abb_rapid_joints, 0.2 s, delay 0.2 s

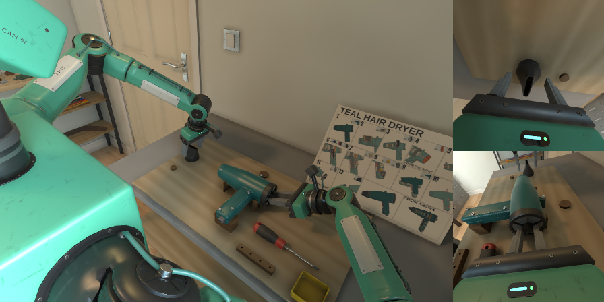R joints 51 52 -60 96 122 -58 110, 584 -161 64, -1 88 -48, 100 1 0, 22. L joints 108 32 -126 96 95 -76 149, 608 236 58, 0 27 -96, -100 1 0, 73. Torso joints 572. Base. Camera 39 -394 651, 64 51 -58, 63 -77 2
T_ROB_R: MoveAbsJ [50.9,52.0,-60.0,96.1,122.2,-57.6,110.1], vmax, fine, tool0;
T_ROB_R: g_MoveTo 22.3;
T_ROB_L: MoveAbsJ [107.6,31.7,-126.0,96.5,94.6,-76.1,149.5], vmax, fine, tool0;
T_ROB_L: g_MoveTo 72.8;
Set_torso [572.2];
Set_base [0.0,0.0,0.0];

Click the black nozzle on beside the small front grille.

T_ROB_R: MoveAbsJ [50.8,52.0,-60.0,96.1,122.3,-57.6,110.0], vmax, fine, tool0;
T_ROB_R: g_MoveTo 12.4;
T_ROB_L: MoveAbsJ [103.2,29.8,-124.8,95.0,90.0,-78.8,152.3], vmax, fine, tool0;
Set_base [-0.1,0.2,0.0];
